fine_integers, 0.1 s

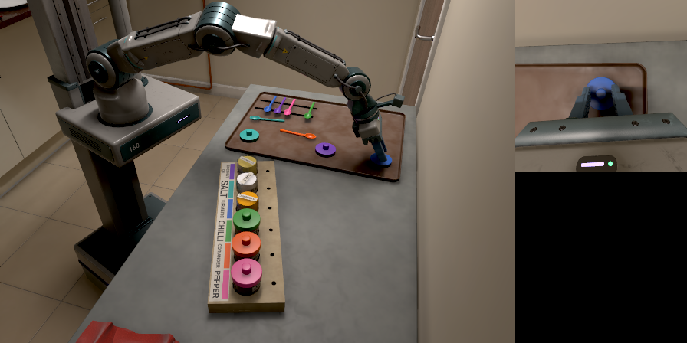R 776 304 36, 43 19 -88, 40 -92 0, 33. Base. Camera 1032 -591 679, -47 61 -63, 80 61 -1
77619,30417,3568,-28884,-5968,-7275,3319,0,0,0

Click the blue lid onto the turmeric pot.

77629,30402,3353,-28889,-5973,-7276,3319,3,0,0
